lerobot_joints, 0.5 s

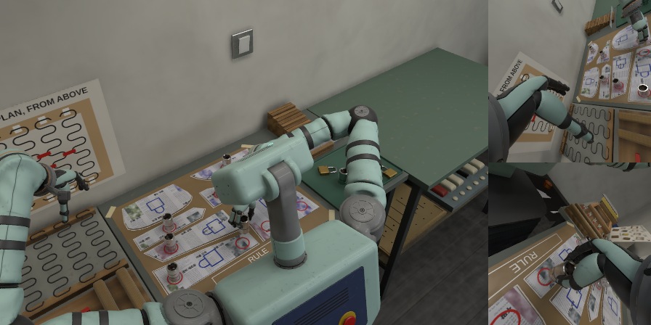R joints 113 71 -89 128 134 -52 -19, 391 -65 895, 0 -1 -100, -20 98 -1, 26, tips 13 20 104, 18 58 105, 3 59 105. L joints 104 102 -45 100 154 -106 29, 466 330 1141, 0 0 -100, -77 64 0, 81, tips 13 10 103, 18 -89 104, 3 -90 105. Torso joints 130. Base. Camera -291 334 1800, 65 -39 -65, -53 -84 -3
{"right_j1.pos": 113.0, "right_j2.pos": 71.1, "right_j3.pos": -88.7, "right_j4.pos": 127.8, "right_j5.pos": 133.9, "right_j6.pos": -51.6, "right_j7.pos": -19.4, "right_grip.pos": 32, "right_thumb_x.pos": 13.0, "right_thumb_y.pos": 19.9, "right_thumb_z.pos": 104.4, "right_index_x.pos": 17.8, "right_index_y.pos": 57.5, "right_index_z.pos": 104.9, "right_middle_x.pos": 3.4, "right_middle_y.pos": 59.0, "right_middle_z.pos": 104.7, "left_j1.pos": 103.9, "left_j2.pos": 102.0, "left_j3.pos": -45.2, "left_j4.pos": 99.8, "left_j5.pos": 153.6, "left_j6.pos": -105.6, "left_j7.pos": 28.9, "left_grip.pos": 100, "left_thumb_x.pos": 12.7, "left_thumb_y.pos": 10.3, "left_thumb_z.pos": 103.3, "left_index_x.pos": 17.8, "left_index_y.pos": -89.1, "left_index_z.pos": 104.2, "left_middle_x.pos": 3.4, "left_middle_y.pos": -89.6, "left_middle_z.pos": 105.2, "t1.pos": 130.2, "forward.pos": 0.0, "left.pos": 0.0, "turn_left.pos": 0.0}

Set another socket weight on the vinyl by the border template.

{"right_j1.pos": 107.4, "right_j2.pos": 66.3, "right_j3.pos": -92.3, "right_j4.pos": 126.9, "right_j5.pos": 124.2, "right_j6.pos": -45.2, "right_j7.pos": -21.6, "right_grip.pos": 14, "right_thumb_x.pos": 14.0, "right_thumb_y.pos": 34.7, "right_thumb_z.pos": 100.5, "right_index_x.pos": 17.1, "right_index_y.pos": 47.8, "right_index_z.pos": 102.2, "right_middle_x.pos": 3.9, "right_middle_y.pos": 54.2, "right_middle_z.pos": 103.0, "left_j1.pos": 103.7, "left_j2.pos": 102.1, "left_j3.pos": -45.2, "left_j4.pos": 99.8, "left_j5.pos": 153.5, "left_j6.pos": -105.3, "left_j7.pos": 28.6, "left_grip.pos": 100, "left_thumb_x.pos": 12.7, "left_thumb_y.pos": 10.3, "left_thumb_z.pos": 103.3, "left_index_x.pos": 17.8, "left_index_y.pos": -89.1, "left_index_z.pos": 104.2, "left_middle_x.pos": 3.4, "left_middle_y.pos": -89.6, "left_middle_z.pos": 105.2, "t1.pos": 130.9, "forward.pos": 0.1, "left.pos": 0.1, "turn_left.pos": 0.0}
